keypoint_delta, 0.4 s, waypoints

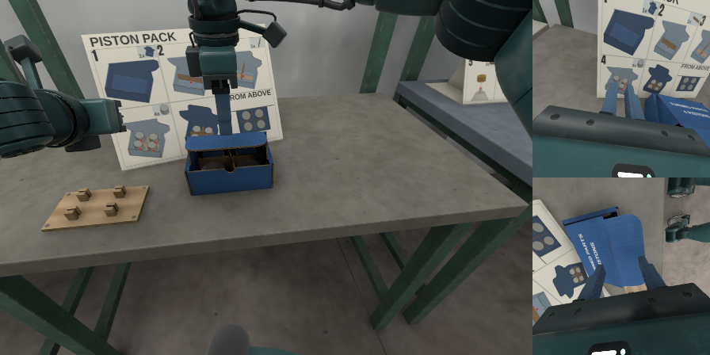R -73 199 397, -2 100 2, 16 3 -99, 58. L -283 205 406, -12 44 89, 99 -1 14, 14. Base. Head -7 40. Camera 1192, 0 65 76, 100 0 0

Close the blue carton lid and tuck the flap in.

R496521502504498509502503509 L500500500 E501500
